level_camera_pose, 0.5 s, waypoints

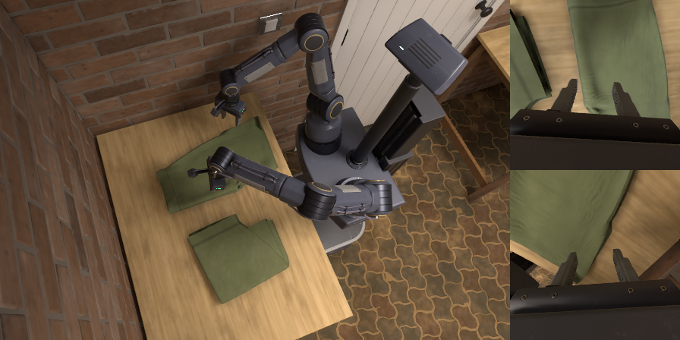R -13 1321 770, 2 100 -6, -86 5 51, 54. L -74 1306 503, -19 98 8, -17 -11 98, 54. Base. Camera 1448, 6 92 39, 100 -6 0
R497830443502600494414505551054 L481827376481598508483489598054 B500500500

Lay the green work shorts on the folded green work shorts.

R483837436505599489458512590054 L502836378495599511465488593054
